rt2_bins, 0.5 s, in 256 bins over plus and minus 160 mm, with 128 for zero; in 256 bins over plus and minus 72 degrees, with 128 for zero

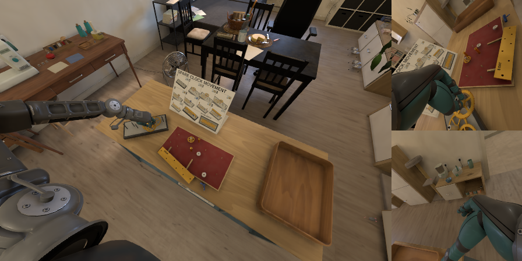R 254 -553 293, 78 25 -57, 9 -95 -29, 96, tips 15 -12 123, 21 106 124, 4 106 125, -13 107 122. L 398 513 144, 16 10 -98, -67 74 -3, 1, tips 14 -37 124, 24 -50 125, 5 -56 125, -10 -43 56. Base. Head 36 59. Camera 215 40 787, 42 31 -85, 59 -81 0

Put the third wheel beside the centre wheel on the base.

0 128 128 128 128 128 128 0 128 128 128 128 128 128 128 128 128 128 128 128 135 210 122 126 130 146 255 128 128 128 128 128 128 128 128 128 128 128 128 128 128 128 128 128
